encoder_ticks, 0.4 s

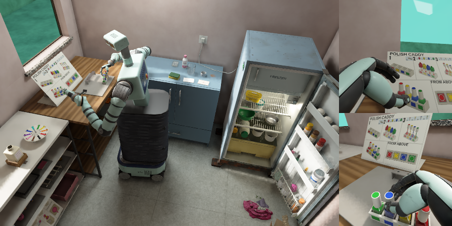R joints -20 69 12 113 -77 44 169, 380 -356 838, -1 72 -69, 100 1 0, 12, tips 13 26 104, 20 51 105, 6 50 105. L joints 29 25 -25 115 23 -36 75, 545 27 929, 38 -81 -45, -86 -13 -50, 37, tips 13 -14 104, 18 -64 105, 4 -64 105. Torso joints 196. Base. Camera -283 1532 2125, 2 -74 -67, -100 -5 3
1818,2832,2185,3338,1168,2548,3973,12,13,26,104,20,51,105,6,50,105,2372,2331,1762,3355,2307,1639,2901,37,13,-14,104,18,-64,105,4,-64,105,196,0,0,2048

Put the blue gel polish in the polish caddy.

1829,2824,2166,3328,1165,2544,3961,0,14,38,101,19,45,103,5,44,103,2372,2331,1762,3355,2307,1640,2901,37,13,-15,104,17,-64,105,4,-64,105,196,0,0,2048
